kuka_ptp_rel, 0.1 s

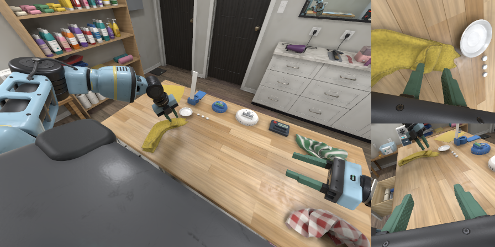R joints 37 27 -7 110 -88 79 -48, 464 -142 1016, 17 92 -34, 98 -18 -2, 68. L joints 113 64 -115 99 88 -50 -89, 520 362 910, 28 -18 -94, 78 -53 33, 30. Torso joints 472. Base. Head 32 47. Camera 137 43 1391, 58 36 -73, 53 -85 0

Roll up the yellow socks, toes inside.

L: PTP_REL {A1 -0.13, A2 -2.42, A3 0.13, A4 -2.38, A5 1.17, A6 -2.04, A7 -0.29}
